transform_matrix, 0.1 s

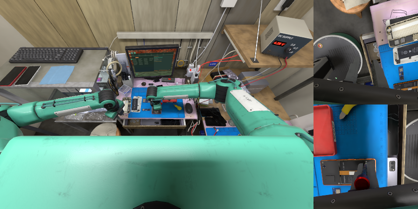R 491 -24 65, 6 -23 -97, -99 -13 -3, 6. L 395 238 134, 0 0 -100, 91 -42 0, 26. Base. Head 0 60. Camera 122 1 765, 50 0 -87, 0 -100 0
right matrix: 0.123 -0.991 0.061 0.491 -0.963 -0.134 -0.234 -0.024 0.240 -0.030 -0.970 0.065; gripper: 0.006
left matrix: 0.415 0.910 0.000 0.395 0.910 -0.415 0.003 0.238 0.002 -0.001 -1.000 0.134; gripper: 0.026
base: 0.000 0.000 0.000
head: -0.001 1.049

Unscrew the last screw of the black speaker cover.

right matrix: 0.234 -0.968 0.086 0.490 -0.942 -0.248 -0.227 -0.021 0.241 -0.028 -0.970 0.065; gripper: 0.000
left matrix: 0.415 0.910 0.000 0.394 0.910 -0.415 0.002 0.238 0.002 -0.001 -1.000 0.134
